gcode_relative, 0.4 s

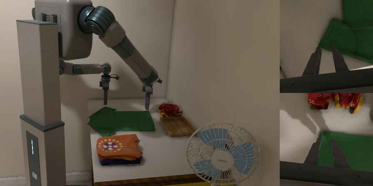R 647 -108 830, 0 0 -100, -70 -72 0, 30. L 492 164 830, 0 0 -100, -70 -72 0, 30. Base. Camera -801 -1210 1539, 74 60 -32, 64 -76 5

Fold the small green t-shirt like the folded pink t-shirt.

T1 G91 G1 X0.3 Y-0.2 Z-21.4
T2 G91 G1 X0.2 Y-0.2 Z-22.1
